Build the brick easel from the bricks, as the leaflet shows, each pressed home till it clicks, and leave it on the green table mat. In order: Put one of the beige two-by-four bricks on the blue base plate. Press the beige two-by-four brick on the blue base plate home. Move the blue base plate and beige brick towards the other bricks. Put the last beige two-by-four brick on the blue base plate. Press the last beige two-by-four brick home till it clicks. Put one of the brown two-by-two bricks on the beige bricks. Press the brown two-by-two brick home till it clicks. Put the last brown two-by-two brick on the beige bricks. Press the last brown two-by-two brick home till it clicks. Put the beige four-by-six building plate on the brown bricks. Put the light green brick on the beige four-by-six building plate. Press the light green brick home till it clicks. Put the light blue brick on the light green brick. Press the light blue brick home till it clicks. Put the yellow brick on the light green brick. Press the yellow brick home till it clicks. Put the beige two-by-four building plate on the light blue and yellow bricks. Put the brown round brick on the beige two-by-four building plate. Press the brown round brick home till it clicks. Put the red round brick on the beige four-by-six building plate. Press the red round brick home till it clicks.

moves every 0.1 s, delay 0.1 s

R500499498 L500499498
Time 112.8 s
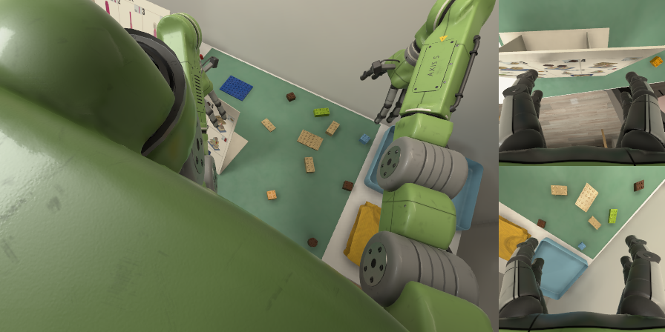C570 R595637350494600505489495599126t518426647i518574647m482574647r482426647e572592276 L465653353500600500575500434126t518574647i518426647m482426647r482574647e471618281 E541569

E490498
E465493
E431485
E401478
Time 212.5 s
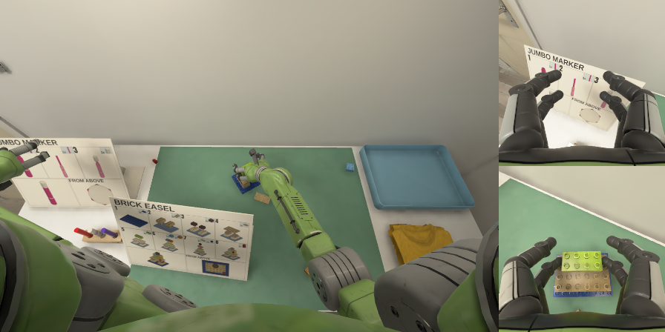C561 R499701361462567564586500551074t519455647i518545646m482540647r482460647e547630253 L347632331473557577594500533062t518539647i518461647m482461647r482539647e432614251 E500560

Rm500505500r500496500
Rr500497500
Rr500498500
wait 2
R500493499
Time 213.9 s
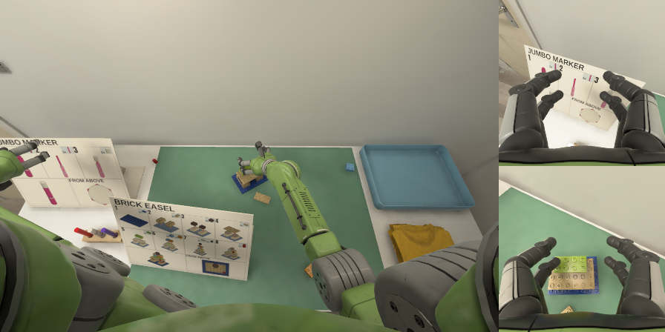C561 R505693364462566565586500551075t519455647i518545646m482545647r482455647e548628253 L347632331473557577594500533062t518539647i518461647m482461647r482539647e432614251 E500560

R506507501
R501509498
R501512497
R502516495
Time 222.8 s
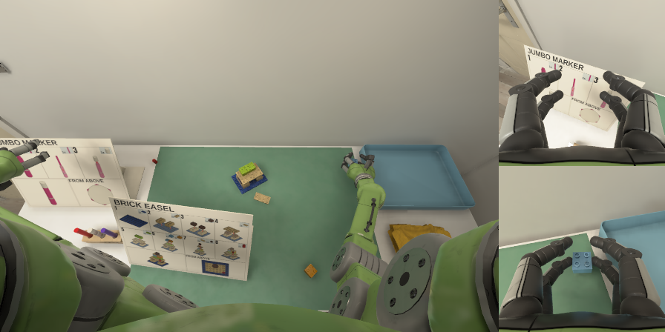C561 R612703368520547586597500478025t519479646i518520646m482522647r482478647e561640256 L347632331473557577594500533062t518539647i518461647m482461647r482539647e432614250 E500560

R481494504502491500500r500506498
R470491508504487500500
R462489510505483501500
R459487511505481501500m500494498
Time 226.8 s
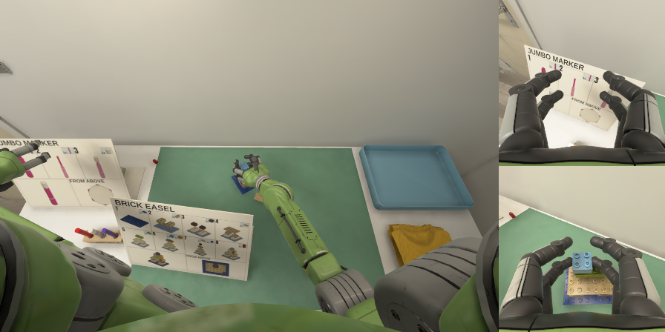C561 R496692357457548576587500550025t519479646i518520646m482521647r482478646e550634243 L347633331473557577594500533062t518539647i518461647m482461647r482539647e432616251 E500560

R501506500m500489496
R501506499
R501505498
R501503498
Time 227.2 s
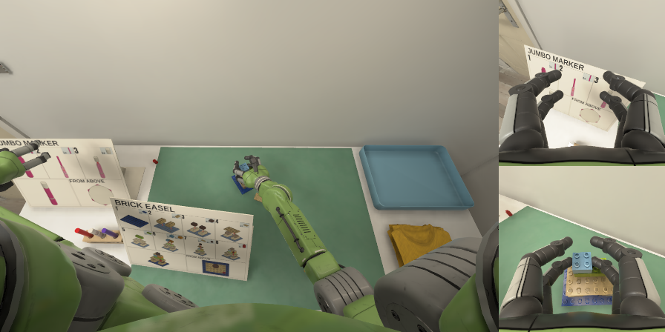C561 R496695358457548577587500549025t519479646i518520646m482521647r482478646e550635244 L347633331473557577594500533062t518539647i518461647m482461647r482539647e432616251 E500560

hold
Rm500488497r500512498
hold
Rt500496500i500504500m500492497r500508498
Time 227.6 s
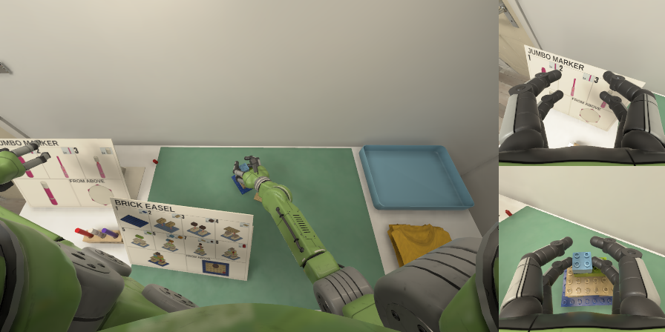C561 R496696358457547577587500549025t519479646i518520646m482521646r482478646e550636244 L347633331473557577594500533062t518539647i518461647m482461647r482539647e432616251 E500560

Rt500491501i500509501m500498498r500502498
Rt500492500i500508500m500499498r500500498
Rm500500498r500499498
Rt500499500m500501499r500498499
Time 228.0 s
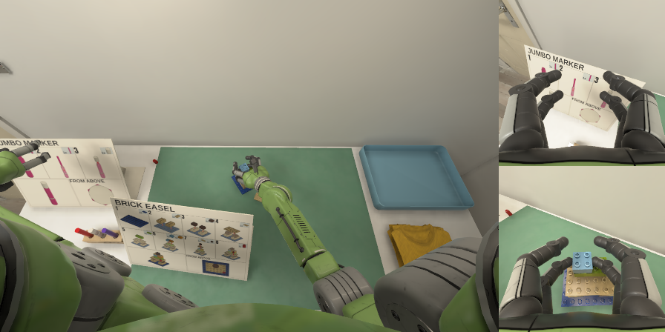C561 R496696358457548577587500549039t519472647i518527647m482523646r482478646e550636244 L347633331473557577594500533062t518539647i518461647m482461647r482539647e432616251 E500560

Rm500502500r500497500
Rm500503500r500496500
Rm500505501r500495501
hold
Rm500503501
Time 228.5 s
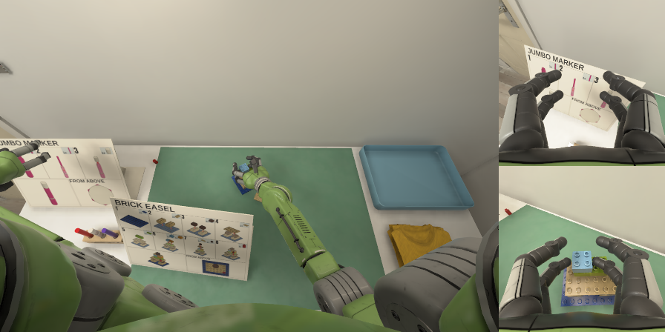C561 R496696357457548577587500549042t519471647i518529646m482525645r482474645e550636244 L347633331473557577594500533062t518539647i518461647m482461647r482539647e432616251 E500560

Rm500502501r500499501
R501498500
R501493499
R501487499
R501482499
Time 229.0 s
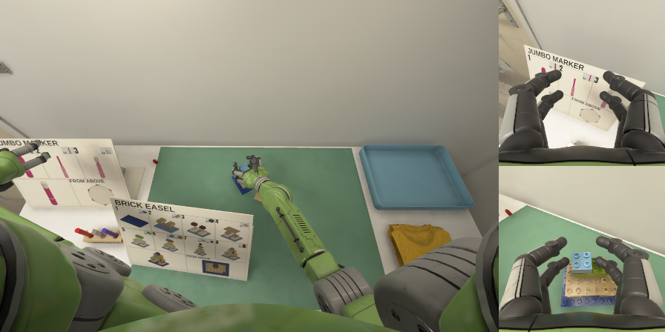C561 R496695357457548577587499549042t519471647i518529646m482529647r482471647e550635243 L347633331473557577594500533062t518539647i518461647m482461647r482539647e432616251 E500560

R502480500
R506486503
R512495506
R515501508
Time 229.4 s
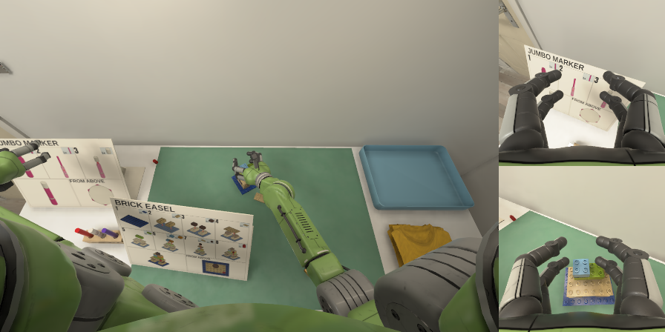C561 R497689358457548577587500549042t519471647i518529646m482529647r482471647e550633242 L347633331473557577594500533062t518539647i518461647m482461647r482539647e432616251 E500560

R514503508
R510506505
R504507501
R502509498
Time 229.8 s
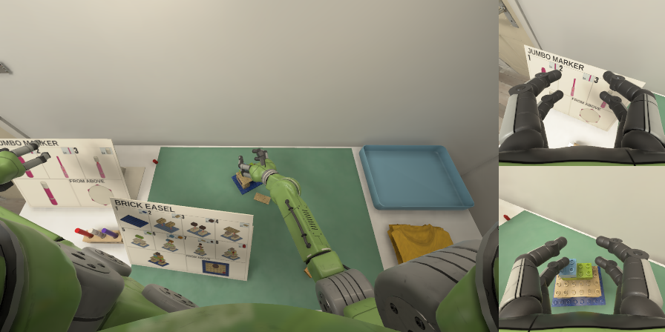C561 R502690361457548576587500549042t519471647i518529646m482529647r482471647e550635243 L347633331473557577594500533062t518539647i518461647m482461647r482539647e432616251 E500560

R501509498
R502510497
R503513496500500500500
R503516495
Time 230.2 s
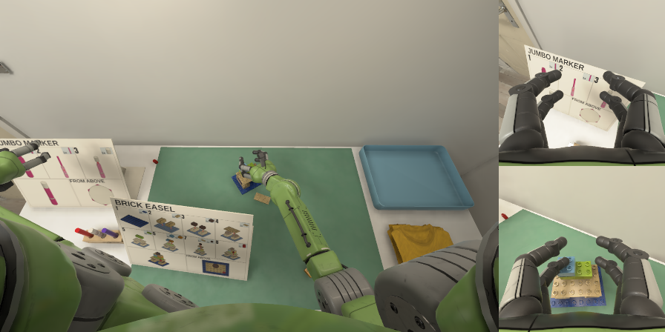C561 R502692362457547577587500549042t519471647i518529646m482529647r482471647e550637244 L347633331473557577594500533062t518539647i518461647m482461647r482539647e432616251 E500560

R503516495
hold
R502515495
R501510496
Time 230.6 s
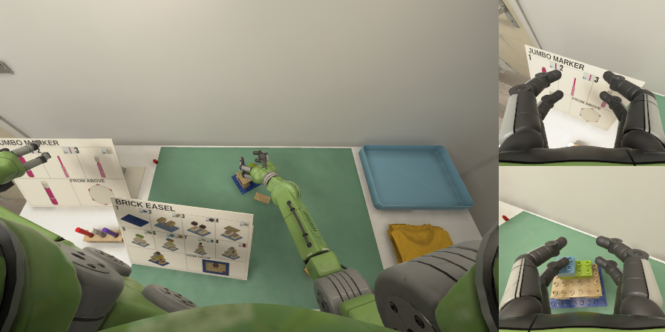C560 R503693362456545578587501549042t519471647i518529646m482529647r482470646e550638245 L347633332473557577594500533062t518539647i518461647m482461647r482539647e432616252 E500560

R501503498r500500501
R500496499
R500490498
R500484490
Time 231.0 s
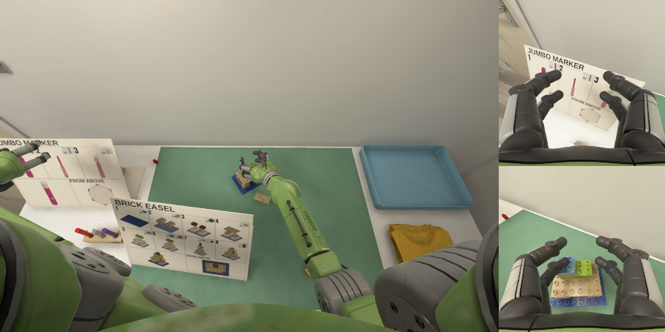C561 R503693361456547577587501549042t519471647i518529646m482529647r482471647e550637243 L347633331473557577594500533062t518539647i518461647m482461647r482539647e432616251 E500560

R500483480
R499487469
R498490465
R499495476
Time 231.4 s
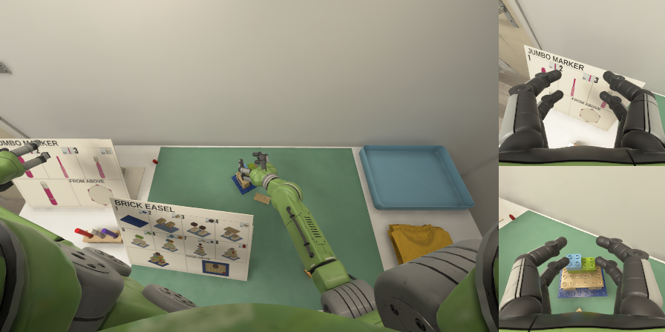C561 R502687356457548577587500549042t519471647i518529646m482529647r482471647e552633236 L347633331473557577594500533062t518539647i518461647m482461647r482539647e432615250 E500560

R500498491
hold
hold
hold
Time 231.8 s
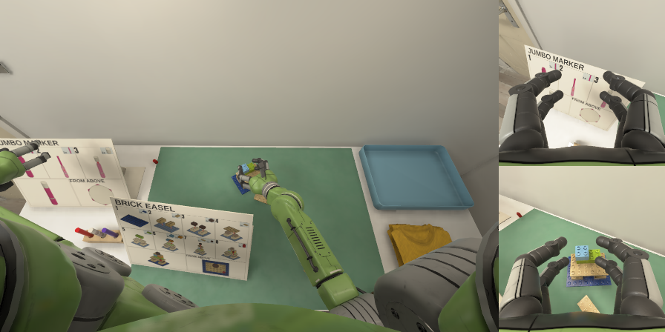C561 R502686348457547577587500549042t519471647i518529646m482529647r482471647e554631232 L347633331473557577594500533062t518539647i518461647m482461647r482539647e432616251 E500560

R506497508500501500500 L502487499e498500501
R513495518500502500500e498502504 L503472498500499500500e496501503
R521492529499504499500e492501518 L505458499500498500500
R526491537499505499500 L506449500500498500500
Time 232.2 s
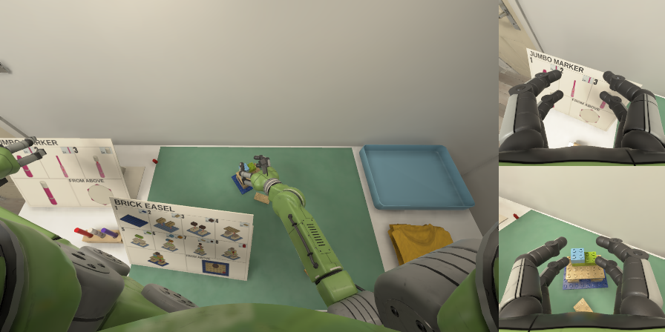C561 R503684350458547577588500548042t519471647i518529646m482529647r482471647e553631233 L347629331472557577594500534062t518539647i518461647m482461647r482539647e431615251 E500560

R531489540499505499500 L506444500500498500500
R534490537498505499500 L508446500500497500500
R537488535498505499500 L516451501500493500500
R539487532498505499500 L525464501500490500500
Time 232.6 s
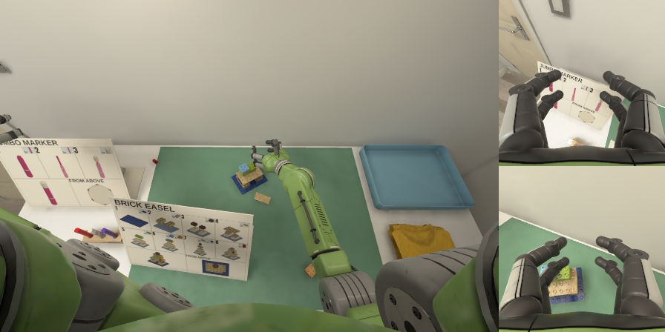C561 R516680368464549579591499542042t519471647i518529646m482529647r482471647e550632244 L349605331469557576593500538062t518539647i518461647m482461647r482539647e429607253 E500560

R542487529499505498500 L529495501500488500500
R544487526499505498500 L527525501500489500500
R546488522498504499500 L519545501500493499500
R547487518498504499500 L510552500500496499500
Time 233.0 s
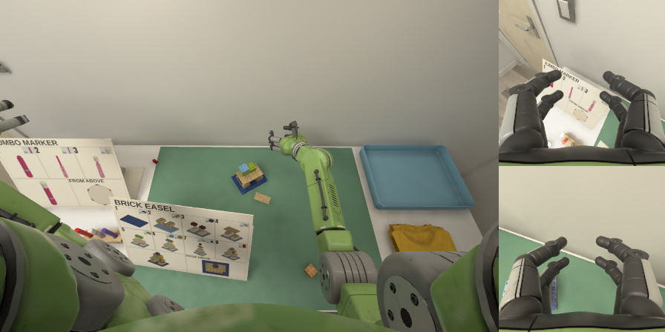C561 R533675381470552580593499536042t519471647i518529646m482529647r482471647e551630254 L360602332457557570585500552062t518539647i518461647m482461647r482539647e437612252 E500560

R548488514498504499500 L505554499500498500500
R549488511499504499500 L504551499500498500500
R550490506499503499500 L504541499
R551491501498503500500 L504527499
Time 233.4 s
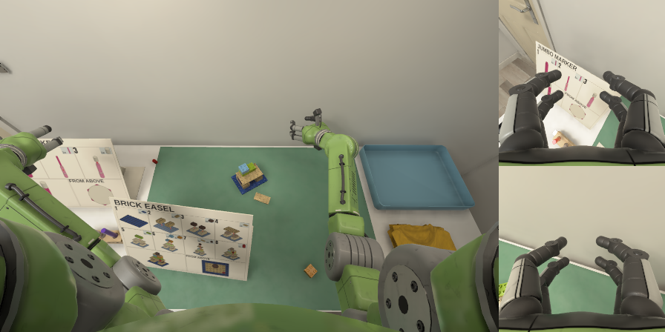C561 R554670387474554580595499531042t519471647i518529646m482529647r482471647e555628262 L363624332454558568583500556062t518539647i518461647m482461647r482539647e446621246 E500560

R552492496498503500500 L503514498500499500500
R552492493498503500500 L501504498
R549495489498503500500
R544496487
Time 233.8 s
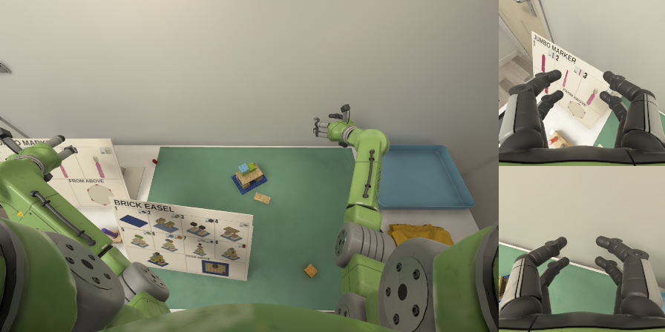C561 R576667387477556580596500528042t519471647i518529646m482529647r482471647e561626265 L363632332454558567582500557062t518539647i518461647m482461647r482539647e448623244 E500560

R534497488499502499500 Le492527507
R524498491
R512499495
hold
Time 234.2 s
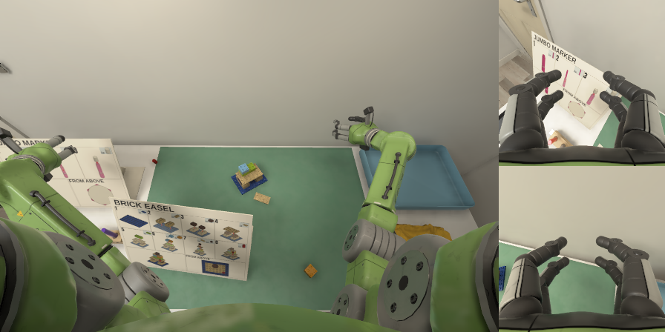C561 R591666382479557580597500525042t519471647i518529646m482529647r482471647e565625266 L363632332454558567582500557062t518539647i518461647m482461647r482539647e448623244 E500560

hold
hold
hold
hold
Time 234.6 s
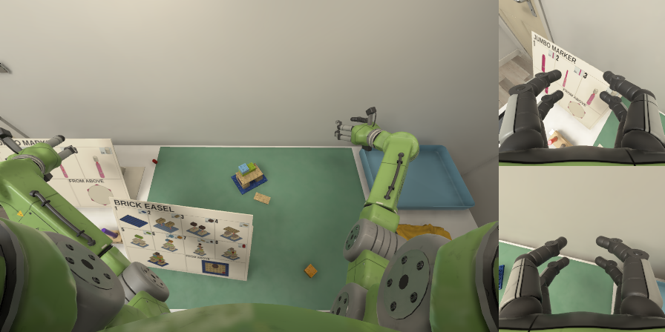C561 R592666382480557579597499525042t519471647i518529646m482529647r482471647e566625266 L363632332454558567582500557062t518539647i518461647m482461647r482539647e448623244 E500560

R499499499 L501499500
hold
hold
Le492527506
Le492527506
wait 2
B500500499
B498504492
B495511479
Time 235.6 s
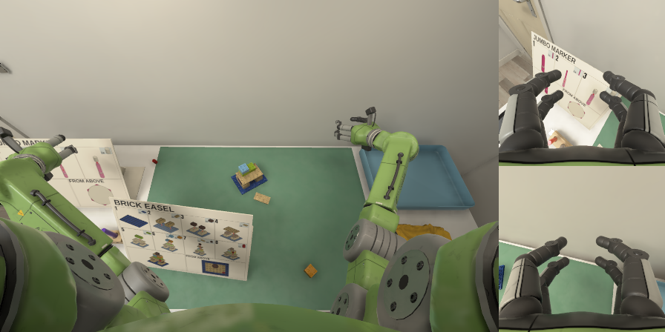C561 R592666382480557579597499525042t519471647i518529646m482529647r482471647e565625266 L364632332454558567582500557062t518539647i518461647m482461647r482539647e448623244 E500560

B492520464
R496497497500500500500 B489527451
B487533440
B485538432
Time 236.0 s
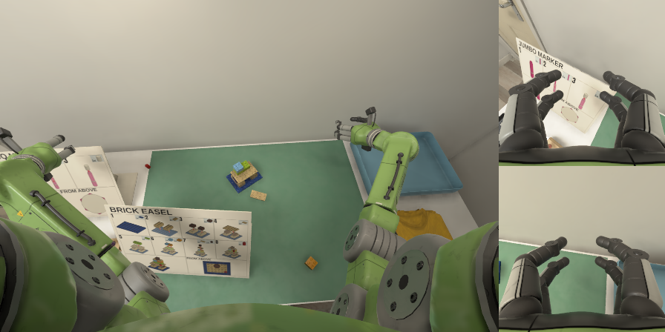C561 R591667381479557579597500525042t519471647i518529646m482529647r482471647e563625262 L363631332453558567582500557062t518539647i518461647m482461647r482539647e445623244 E500560

R499499499 B484541427
B484542426
B485540427
B486537433
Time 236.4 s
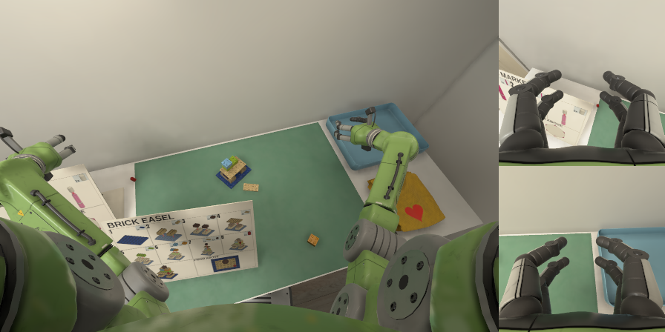C561 R592666382479557579597500525042t519471647i518529646m482529647r482471647e565625266 L363632333454558567582500557062t518539647i518461647m482461647r482539647e448623245 E500560

B487533441
B489526452
B492518465
B495510481
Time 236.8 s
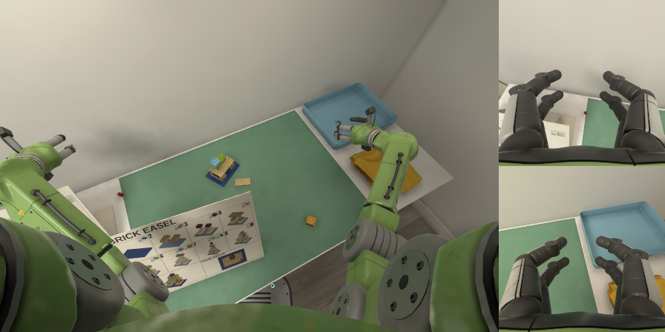C561 R592666382480557579597500525042t519471647i518529646m482529647r482471647e566625266 L364632333454558567582499557062t518539647i518461647m482461647r482539647e449623245 E500560

hold
hold
hold
hold
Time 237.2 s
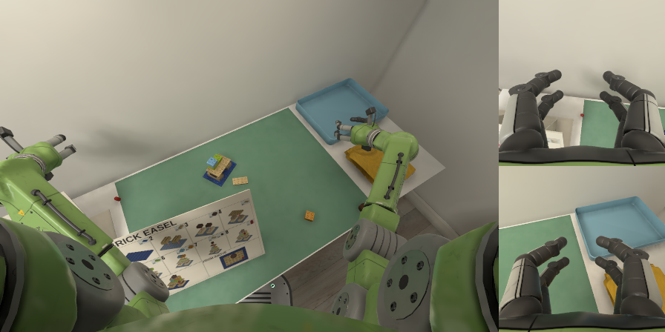C561 R592666382479557579597500525042t519471647i518529646m482529647r482471647e566625266 L364632333454558567582500557062t518539647i518461647m482461647r482539647e448623244 E500560

hold
hold
B498498500
B493490501
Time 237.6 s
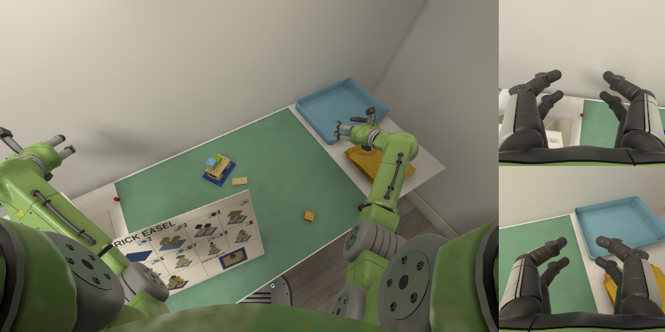C561 R592666382479557579597500525042t519471647i518529646m482529647r482471647e565625265 L363632332454558567582500557062t518539647i518461647m482461647r482539647e448623244 E500560

B486478502
B479466503
B472457504
B468451504
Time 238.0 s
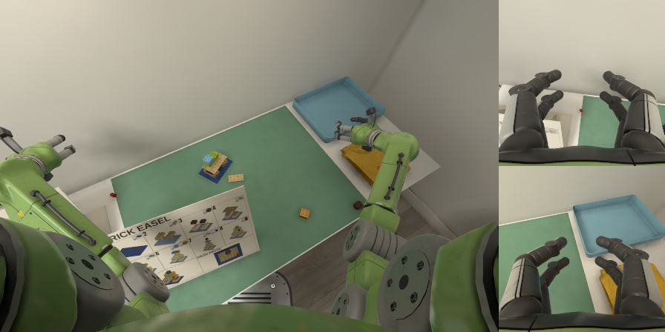C561 R593666380480558579597499525042t519471647i518529646m482529647r482471647e569625263 L365633332454558567582499557062t518539647i518461647m482461647r482539647e451623242 E500560

B467449504
B468450505
B471455505
B476463503
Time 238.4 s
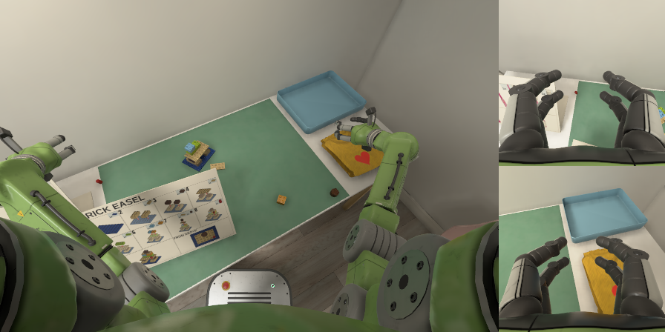C560 R591666382479557579597500525042t519471647i518529646m482529647r482471647e564625267 L363631333453558567582500557062t518539647i518461647m482461647r482539647e447623245 E500560

B482473502
B490485501
hold
hold
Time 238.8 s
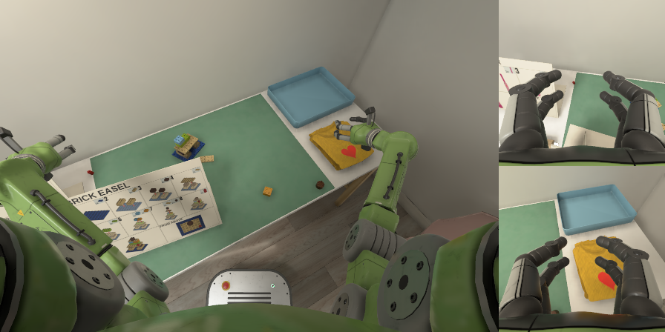C560 R590666382479557579597500525042t519471647i518529646m482529647r482471647e563625267 L362631333453557567582500557062t518539647i518461647m482461647r482539647e445623246 E500560

hold
hold
hold
hold
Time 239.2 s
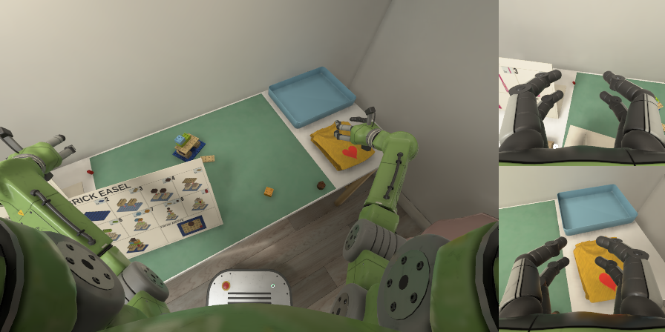C561 R592666381480558579597500525042t519471647i518529646m482529647r482471647e567625265 L364632332454558567582500557062t518539647i518461647m482461647r482539647e449623243 E500560

hold
hold
hold
hold
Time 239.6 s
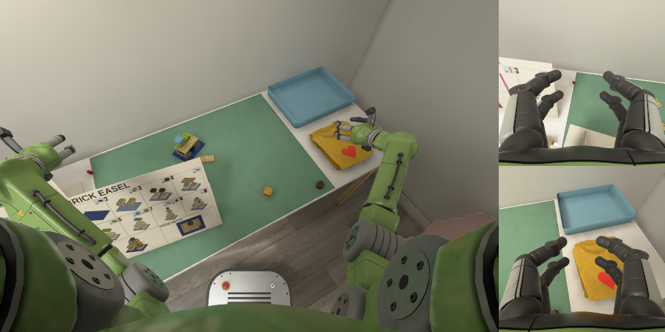C561 R591666382479557579597500525042t519471647i518529646m482529647r482471647e565625266 L363631333453558567582500557062t518539647i518461647m482461647r482539647e447623245 E500560

L499488499
L500473498
L501461498e490491509
L502456498e486492512
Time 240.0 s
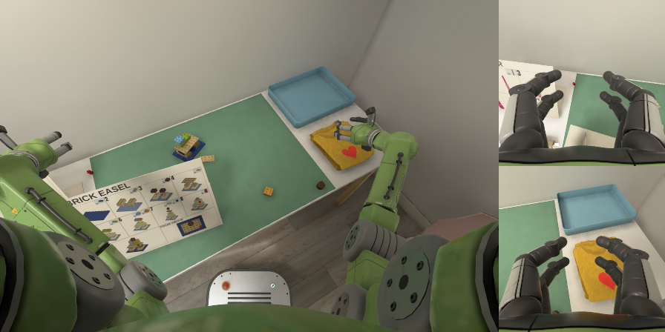C561 R592666382479557579597500525042t519471647i518529646m482529647r482471647e566625265 L364627332454558567582500557062t518539647i518461647m482461647r482539647e447621245 E500560

Re500500500 L505453500500501500500e482495515
Re500499500 L510454501500503500500e481495517
Re500498500 L520457503499505499500e485494515
L531461504499507499500
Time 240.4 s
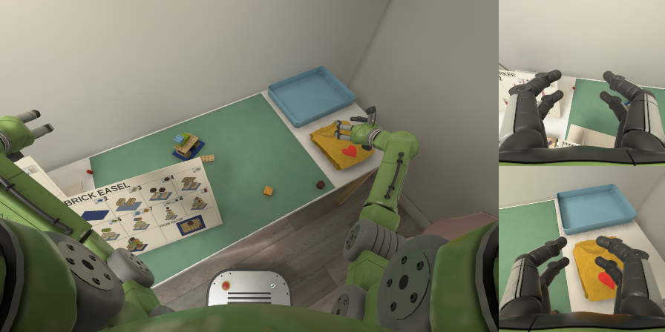C561 R592665382479557579597500525042t519471647i518529646m482529647r482471647e565624266 L366607333455557568583500556062t518539647i518461647m482461647r482539647e440618251 E500560

L541467505499509499500
L547472505499511499500
L550475506498511499500
L550476507498511499500
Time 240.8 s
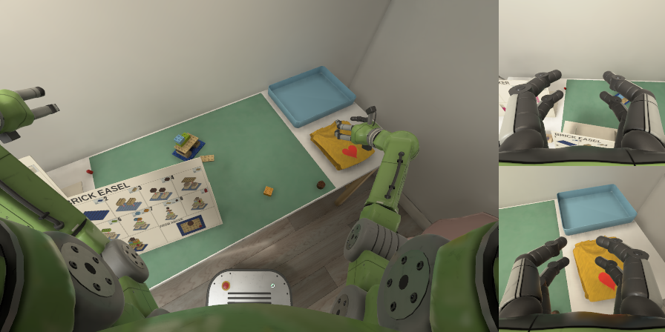C561 R592665382480557579597500525042t519471647i518529646m482529647r482471647e565624265 L382592335463559572589500545062t518539647i518461647m482461647r482539647e440613253 E500560

L549477508499512499500
L549477508499512499500
L549477507498512499500
L550479507498512499500
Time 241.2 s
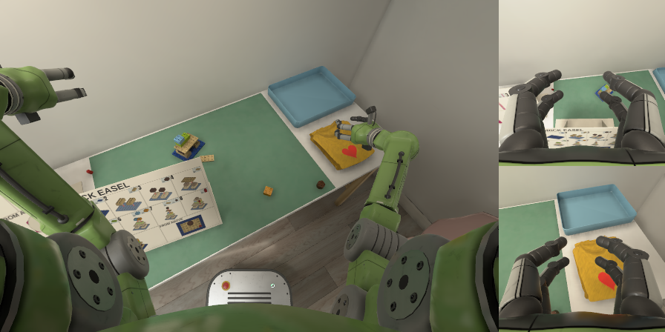C561 R592665382479557579597500525042t519471647i518529646m482529647r482471647e565624266 L404582338475560576595501531062t518539647i518461647m482461647r482539647e441610258 E500560

L553487506499512499500
L554498505499512499500
L550514503498510499500
L545529501498509499500
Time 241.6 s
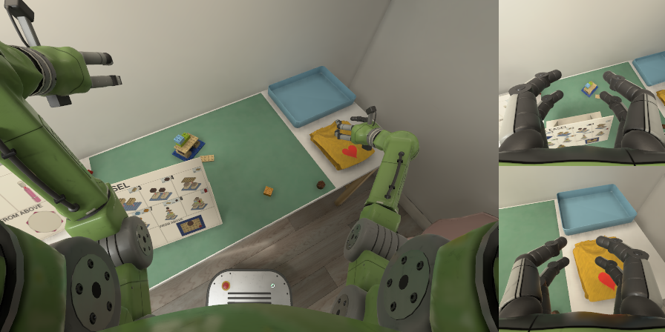C561 R592665382480557579597500525042t519471647i518529646m482529647r482471647e565624265 L423577341486561578599501517062t518539647i518461647m482461647r482539647e444609263 E500560

L539540500499508499500
L535544500499506499500
L532546499499506499500
L532545499499506499500
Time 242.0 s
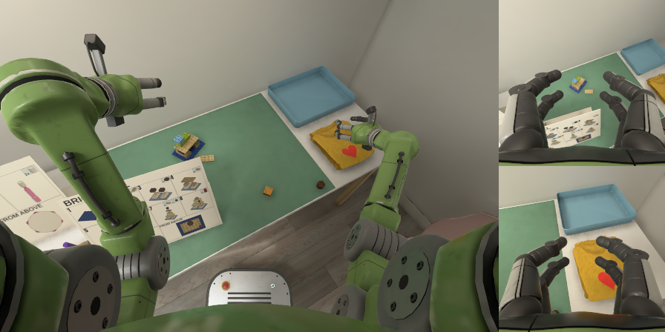C561 R591665382479557579597500525042t519471647i518529646m482529647r482471647e565624266 L443592342496563578600501505062t518539647i518461647m482461647r482539647e450620257 E500560

L532545499499506499500
L533545499499505500500
L532545498499505500500
L532545498499506500500
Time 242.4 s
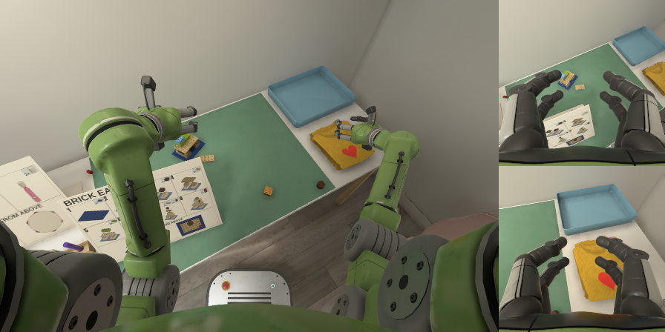C561 R592665382479557579597500525042t519471647i518529646m482529647r482471647e565624266 L458611342502564577600501497062t518539647i518461647m482461647r482539647e452632246 E500560

L532545498500506499500
L532545499500505499500
L532544499499505500500
L532544498499506500500
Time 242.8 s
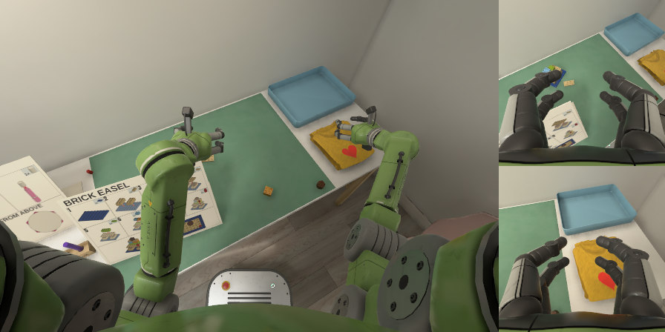C561 R592665382479557579597500525042t519471647i518529646m482529647r482471647e565624266 L472631342508564576599501489062t518539647i518461647m482461647r482539647e450638236 E500560

L532545498500506499500
L532545499500505499500
L532545499499505499500
L532545499499506499500
